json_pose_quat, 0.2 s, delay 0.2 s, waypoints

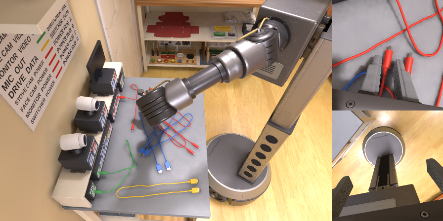R 294 -119 512, 0 0 -100, 0 -100 0, 110. L 500 402 26, 65 -6 -76, -9 -100 0, 19. Base. Camera -53 916 924, 39 -50 -78, -80 -60 -1
{"right": {"position": [0.294, -0.119, 0.512], "rotation": [0.001, -1.000, 0.000, 0.000], "gripper": 0.110}, "left": {"position": [0.500, 0.402, 0.026], "rotation": [0.016, 0.937, -0.039, 0.348], "gripper": 0.019}, "base": [0.000, 0.000, 0.000]}

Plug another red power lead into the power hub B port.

{"right": {"position": [0.293, -0.120, 0.513]}, "left": {"position": [0.507, 0.402, 0.016]}}
